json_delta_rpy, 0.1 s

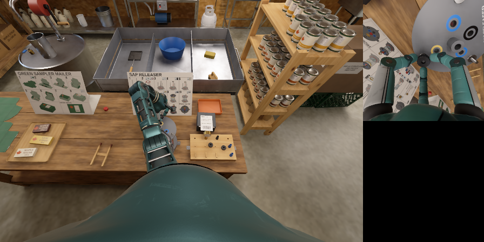R 577 131 206, 0 0 -100, -51 86 0, 31, tips 0 -24 152, 22 13 152, -20 11 152. Base. Head 1 57. Camera 99 2 900, 54 1 -84, 3 -100 0

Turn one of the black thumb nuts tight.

{"arm": {"position": {"x": 0.3, "y": 0.2, "z": -0.3}, "rotation": {"roll": 0.1, "pitch": 0.0, "yaw": 11.8}, "grip": 0.22, "index": {"index_x": -0.6, "index_y": 0.2, "index_z": 1.0}}}
